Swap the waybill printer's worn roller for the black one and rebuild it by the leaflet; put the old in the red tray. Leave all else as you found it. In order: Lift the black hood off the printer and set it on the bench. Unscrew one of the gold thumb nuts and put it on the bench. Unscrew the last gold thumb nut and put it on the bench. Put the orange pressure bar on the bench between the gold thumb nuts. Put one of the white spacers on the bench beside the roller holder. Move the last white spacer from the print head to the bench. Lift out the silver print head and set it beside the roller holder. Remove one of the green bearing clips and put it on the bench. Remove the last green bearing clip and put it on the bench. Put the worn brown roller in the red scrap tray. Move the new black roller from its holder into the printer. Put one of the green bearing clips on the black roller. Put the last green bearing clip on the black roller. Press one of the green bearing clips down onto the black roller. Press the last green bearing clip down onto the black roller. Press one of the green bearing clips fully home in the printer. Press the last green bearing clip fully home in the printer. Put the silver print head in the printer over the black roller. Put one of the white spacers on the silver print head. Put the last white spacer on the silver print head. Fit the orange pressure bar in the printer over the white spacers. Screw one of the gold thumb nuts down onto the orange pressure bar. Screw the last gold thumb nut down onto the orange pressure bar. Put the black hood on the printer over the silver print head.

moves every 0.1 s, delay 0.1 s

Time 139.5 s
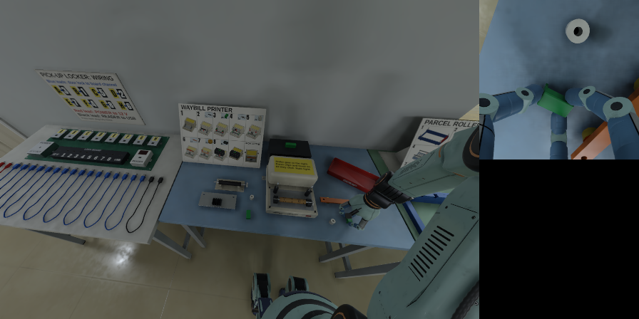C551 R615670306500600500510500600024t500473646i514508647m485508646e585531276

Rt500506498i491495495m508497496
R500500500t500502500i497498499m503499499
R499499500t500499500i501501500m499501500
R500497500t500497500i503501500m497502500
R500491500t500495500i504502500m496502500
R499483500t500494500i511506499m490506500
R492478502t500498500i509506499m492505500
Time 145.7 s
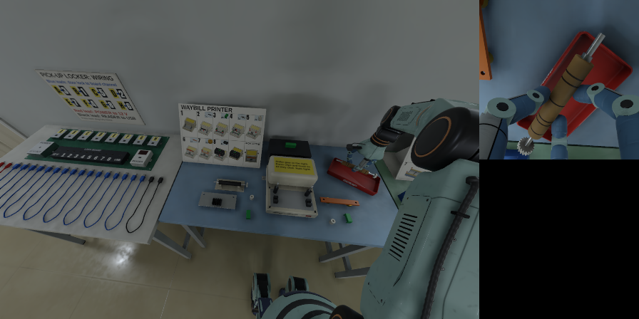C551 R635649356499600499556501583030t500481650i522512647m479513648e592552292

R522524511501504499500
R511519506501502499500
R503510502
hold
hold
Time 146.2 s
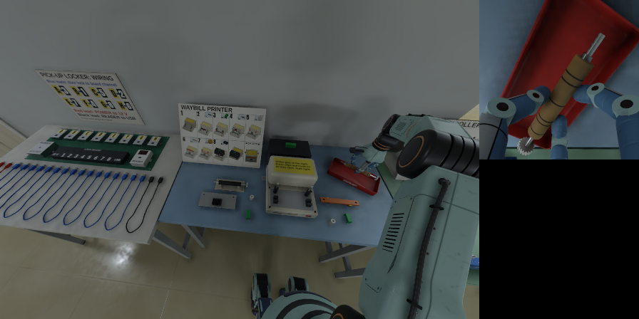C551 R644659360500600500560500580030t500481650i522512647m479513648e597561295

R497509499
R496517499
R497521500500501500500
R499521500
R500517500
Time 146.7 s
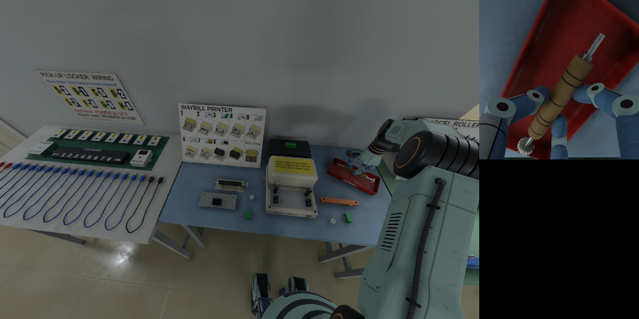C551 R642666359500600500561500579030t500481650i522512647m479513648e597565296

R500511500
R500505500
hold
hold
Rt500505498i500500499m500500499
Rt500502500i500500499
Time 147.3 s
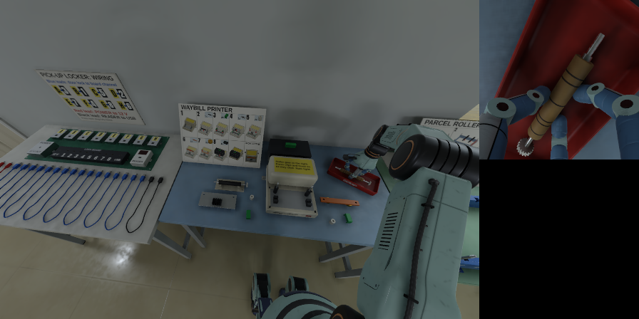C551 R642670360500600500561500579030t500481650i522513647m479513648e598566297

R500499500t500499500i501500500m499500500
R500496500t500496500i503500501m497501501
R500484500t500495499i505502500m495502500
R498471499t500485497i510505500m491504500
R489465498500499500500t500490497i505503500m495502499
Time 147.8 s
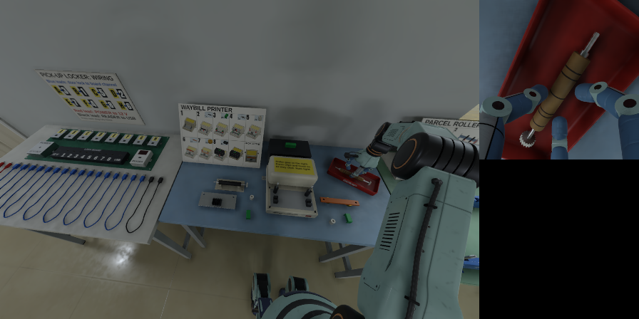C551 R642663359500600500561500579042t500474649i526515647m474515648e596562295

R478463498500497500500t500496497i500500499m500499499
R464467497499496500500i496498500m503498499
R453473496499495500500i496498500
R448478496499495500500t500502500m502499500
R448481496500495501500
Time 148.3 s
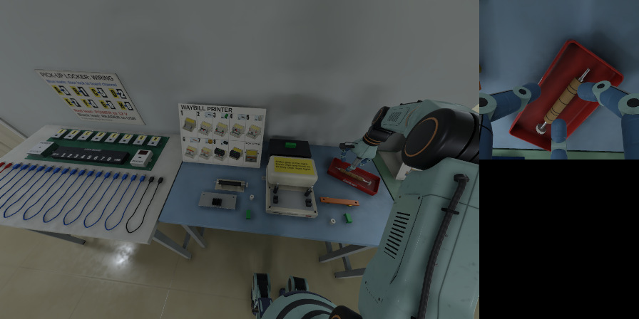C551 R622647358501600500555499584044t500470647i526515647m474515647e583544290

R447484495500495501500
R446485495499495501500
R446487496499495501500
R446488496500494500500
R446489495500494500500
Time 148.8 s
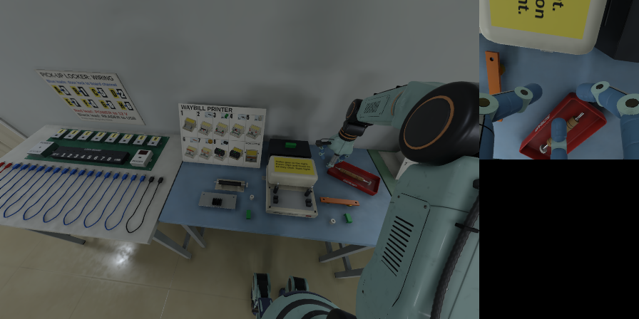C551 R593639356501600500546499589042t500471647i525515647m475514647e569532284

R445490495499495501500
R445492496499495501500
R446494496500494501500
R445495495500494501500
R444495495500494501500
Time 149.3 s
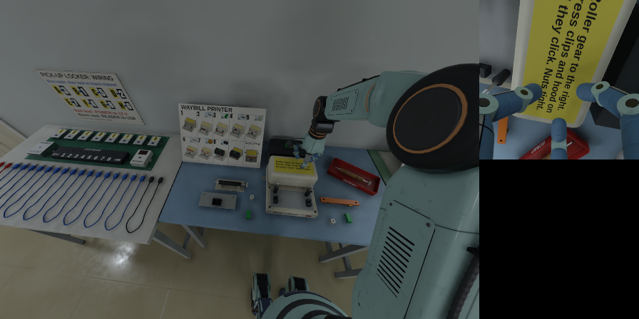C551 R563635353500600500536499593042t500471647i525515647m475514647e556526279

R445497495499495501500
R445498496499495500500
R445500496500494500500
R445502496500494501500
R446504495500495501500
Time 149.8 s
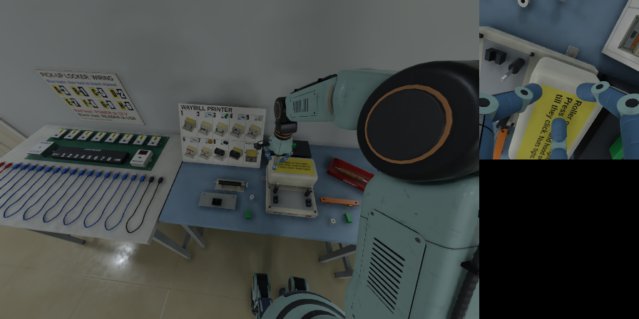C551 R532634351501600500526500597042t500471647i525515647m475514647e546526278

R446507496500495501500
R446510496500494501500
R447513496500494501500
R448518496500495501500
R450524496500496501500
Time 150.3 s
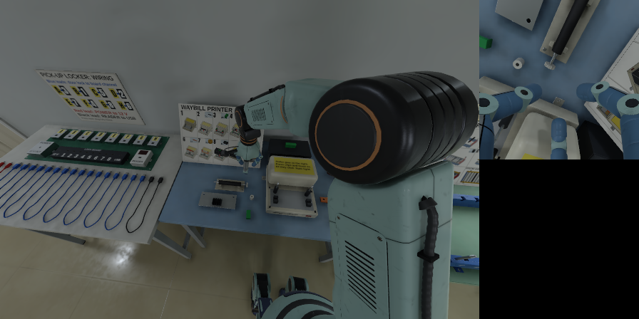C551 R503641349501600500516500599042t500471647i525515647m475514647e533531282

R460533496500496501500
R471539497500497501500
R484535499500498501500
R494525500
R499513500
